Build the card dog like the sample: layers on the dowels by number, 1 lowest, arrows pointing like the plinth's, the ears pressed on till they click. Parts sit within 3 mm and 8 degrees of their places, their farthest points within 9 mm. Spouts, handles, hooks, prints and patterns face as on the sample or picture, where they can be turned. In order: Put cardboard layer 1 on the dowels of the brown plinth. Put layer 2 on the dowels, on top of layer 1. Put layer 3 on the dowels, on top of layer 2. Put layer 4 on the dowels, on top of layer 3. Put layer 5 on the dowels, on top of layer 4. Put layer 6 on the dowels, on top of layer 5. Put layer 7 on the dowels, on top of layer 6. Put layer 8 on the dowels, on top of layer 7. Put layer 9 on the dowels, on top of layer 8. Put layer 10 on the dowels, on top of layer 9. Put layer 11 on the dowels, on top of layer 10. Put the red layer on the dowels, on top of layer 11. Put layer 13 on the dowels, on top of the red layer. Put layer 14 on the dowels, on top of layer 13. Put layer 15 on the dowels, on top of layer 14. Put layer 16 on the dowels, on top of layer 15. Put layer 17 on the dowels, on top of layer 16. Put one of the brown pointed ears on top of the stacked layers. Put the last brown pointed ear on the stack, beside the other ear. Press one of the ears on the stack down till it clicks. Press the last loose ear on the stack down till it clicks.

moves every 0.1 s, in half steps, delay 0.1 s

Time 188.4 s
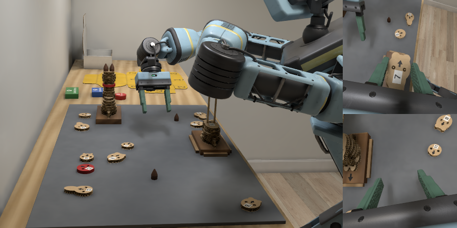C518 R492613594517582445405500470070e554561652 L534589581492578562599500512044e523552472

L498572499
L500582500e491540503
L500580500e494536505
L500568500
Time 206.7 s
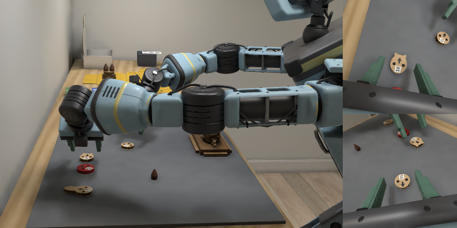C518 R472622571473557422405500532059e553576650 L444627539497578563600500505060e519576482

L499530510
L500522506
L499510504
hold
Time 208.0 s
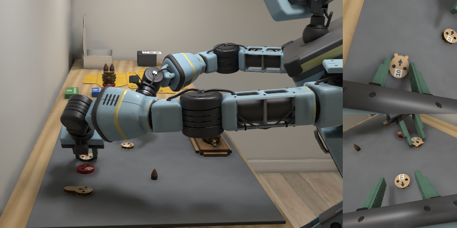C518 R472623571473556422405500532059e553576650 L444632541497578562600500505037e519580486

L525452514500502500500
L546448526
L564444536500504500500
L579442543e513456441
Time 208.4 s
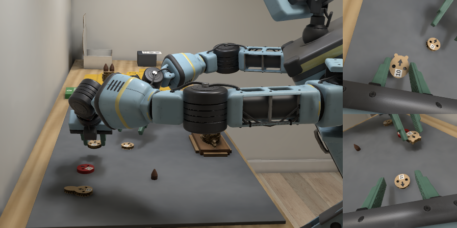C518 R472622571473556422405500532059e553576650 L451622546497578562600500504037e520574478

L592440549e516450448
L601436551e518450455
L608434551e517448465
Re500500500 L612438550e516450474
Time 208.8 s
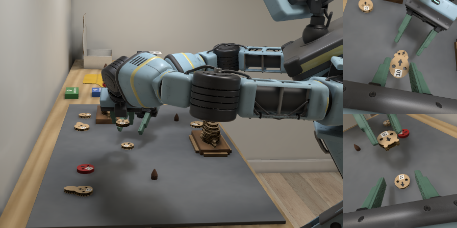C518 R472622571473556422405500532059e553576650 L471609556498578562600500503037e523564466

L615436549502498499500e515446484
L617440548502496499500
L618440546500496500500
L622446545501496498500
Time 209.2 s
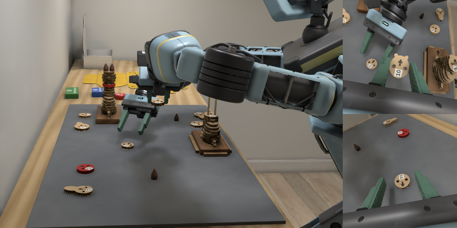C518 R472622571473556422405500532059e553576650 L495595567496577563600500506037e527552461

L622452545501494498500e518432518
L621458543500492500500e517434526
L611468535498494499500e508456528
L589478529499496498500e500478529
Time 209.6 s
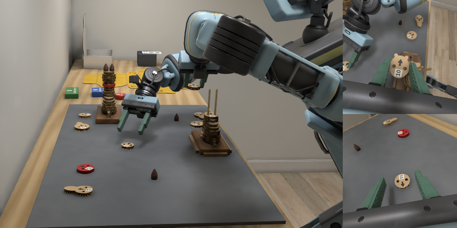C518 R472623571473556422405500532059e553576650 L522584577493577563599501510037e531538465

L561494520501496498500e493498523
L536510513e491508516
L517512505
hold
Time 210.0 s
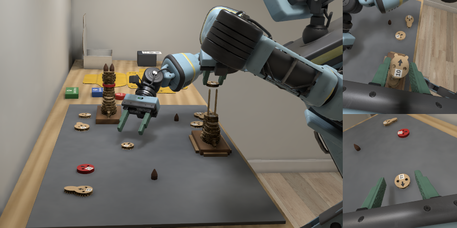C518 R472623571473557422405500532059e553576650 L533584581492578563599500512037e530536470

hold
hold
L498508499
L498516499
L500518500
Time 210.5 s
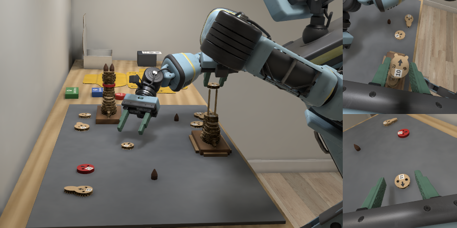C518 R472622571473556422405500532059e553576650 L534585581492578563599500512037e529536470

L500514500
L500508500
hold
hold
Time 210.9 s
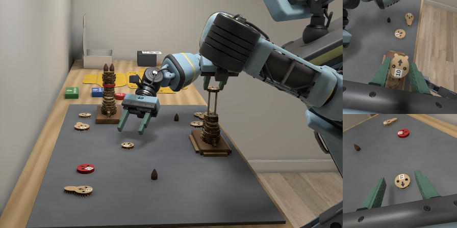C518 R472622571473556422405500532059e553576650 L534588581493577563599500512037e529538470

hold
L499518502
R500502500 L499536502
R498516493 L498556499
R494528486 L498570499e487526509
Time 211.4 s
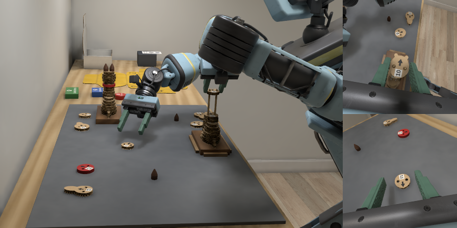C518 R472623571473557422405500532059e553576650 L534591581492577563599500512037e528539471

R493534483 L498570499e488526513
R492534485 L498558499
R496528486 L500542500
R497520491 L500530500498498499500
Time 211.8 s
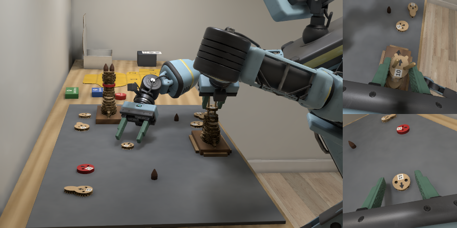C518 R471629568473556422405500532059e552580646 L534604581493577563599500512037e525545472

R497510495 L500518500
R501504498
hold
R499500502500500500469
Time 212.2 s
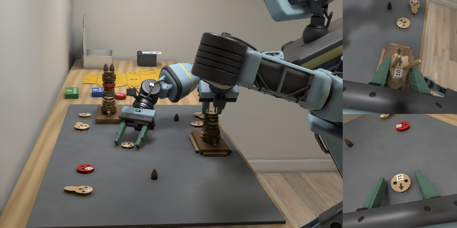C518 R470632566473556422405500532059e551582644 L534607581492577563599500513037e525547473

hold
hold
hold
hold
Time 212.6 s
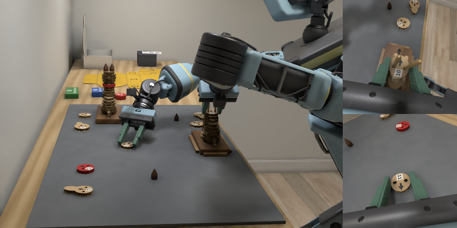C518 R470632567473556422405500532038e551582644 L534607581492577563599500513037e525547473

hold
L498504499498500499519
R500498500 L498500499
R502484501 L499490489
R508466502500498500500 L500476473498500501500
